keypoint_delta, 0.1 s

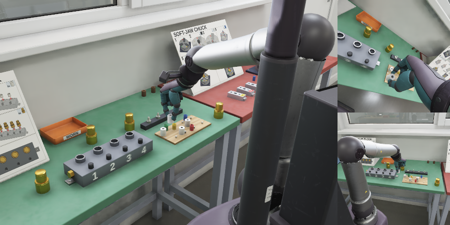R 17 516 1024, 3 100 -3, -60 4 80, 8, tips 15 30 124, 16 61 126, 7 45 65, -10 42 58, -22 41 53. Base. Camera 644, 1 44 90, 100 -2 0

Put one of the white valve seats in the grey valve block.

R440496487508495488518498474t500508498i501492498m500500500r500500500l501499501 B500500500
